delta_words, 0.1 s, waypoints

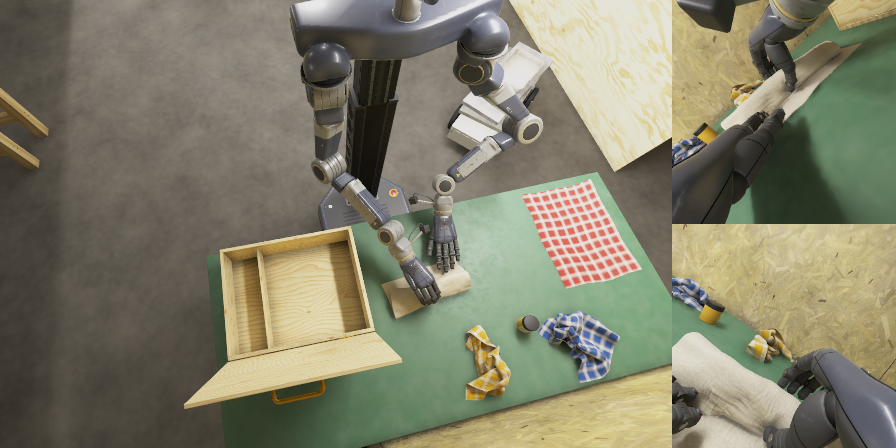R 302 1174 255, 37 83 -41, 38 -54 -75, 46, tips 15 16 124, 21 77 125, 4 77 125, -13 77 121, -28 80 110. L 353 1236 425, 2 96 -28, -6 28 96, 30, tips 55 -103 75, 27 -143 97, 4 -153 102, -18 -145 97, -40 -123 85. Base. Camera 2060, 0 92 39, 100 0 0

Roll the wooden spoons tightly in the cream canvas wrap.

R right 2 near 5 tipaway 2 cw 1 tipleft 1 open 5t500497500i500504500m500504500r500503500l500504500 L right 1 near 5 tipleft 1 close 1t500500500i500500500m500501500r500501501l500500500 B500500500
